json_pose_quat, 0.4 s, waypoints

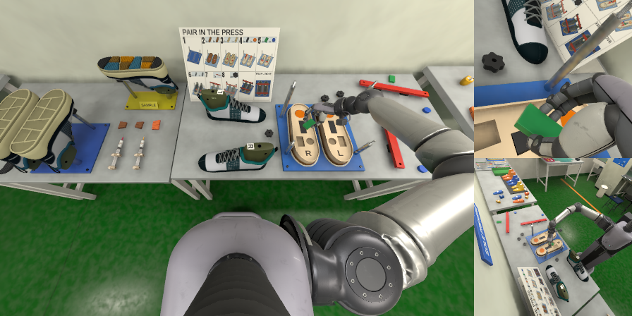R 511 -301 905, -14 19 -97, 81 59 0, 23, tips 12 19 104, 20 55 105, 5 55 105, -9 36 47. Base. Head 0 66. Camera 111 -3 1442, 41 0 -91, 0 -100 0
{"arm": {"position": [0.511, -0.301, 0.905], "rotation": [0.105, -0.452, -0.884, -0.053], "gripper": 0.023, "thumb": [0.012, 0.019, 0.104], "index": [0.020, 0.055, 0.105], "middle": [0.005, 0.055, 0.105], "ring": [-0.009, 0.036, 0.047]}, "base": [0.000, 0.000, 0.000], "head": [0.000, 1.150]}

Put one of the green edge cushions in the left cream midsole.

{"arm": {"position": [0.501, -0.329, 0.904], "rotation": [0.092, -0.636, -0.763, -0.074], "gripper": 0.008, "thumb": [0.014, 0.030, 0.101], "index": [0.019, 0.049, 0.104], "middle": [0.005, 0.051, 0.104], "ring": [-0.009, 0.037, 0.047]}, "head": [0.002, 1.150]}
